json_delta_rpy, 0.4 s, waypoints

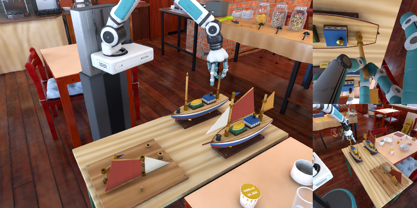R 605 266 211, 21 11 -97, 88 42 23, 4, tips 0 -10 146, 89 -29 145, 5 8 147, -7 9 146, -90 -29 145. Base. Camera 1147 -763 713, -60 61 -51, 72 70 -2

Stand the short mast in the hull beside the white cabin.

{"arm": {"position": {"x": 0.2, "y": 0.1, "z": -10.4}, "grip": 0.02, "thumb": {"thumb_x": 0.0, "thumb_y": 19.2, "thumb_z": -13.5}, "index": {"index_x": -0.3, "index_y": 0.1, "index_z": 0.2}, "middle": {"middle_x": -12.3, "middle_y": -16.2, "middle_z": -13.0}, "ring": {"ring_x": 12.8, "ring_y": -14.1, "ring_z": -12.0}, "little": {"little_x": 0.1, "little_y": -0.1, "little_z": 0.1}}}
